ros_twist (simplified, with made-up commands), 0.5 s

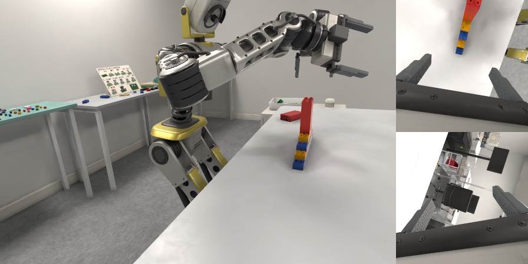R 559 -143 349, 84 46 -30, 4 50 87, 110. L 441 170 262, -1 -26 -97, -100 3 0, 110. Base. Camera 476 -887 373, -45 84 -31, 89 45 -7

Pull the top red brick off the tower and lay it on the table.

right_twist: {linear: {x: -0.089, y: 0.013, z: -0.135}, angular: {x: 0.38, y: 1.49, z: -0.55}}
right_gripper: {position: 0.110}
left_twist: {linear: {x: 0.000, y: 0.000, z: 0.000}, angular: {x: 0.00, y: 0.00, z: 0.00}}
left_gripper: {position: 0.110}
cmd_vel: {linear: {x: 0.000, y: 0.000}, angular: {z: 0.000}}
